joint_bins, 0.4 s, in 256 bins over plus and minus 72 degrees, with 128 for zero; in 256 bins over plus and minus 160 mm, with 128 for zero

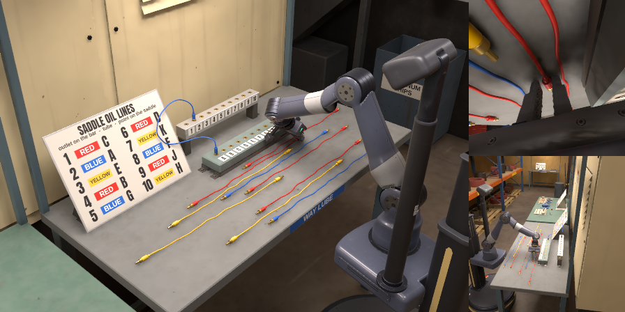R joints -12 39 77 -43 70 -72, 573 -36 876, 13 -63 -77, 98 20 0, 16. Torso joints 368. Base. Camera -729 1206 1937, 68 -49 -54, -59 -81 0

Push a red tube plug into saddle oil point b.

128 127 128 128 129 128 0 128 128 128 128
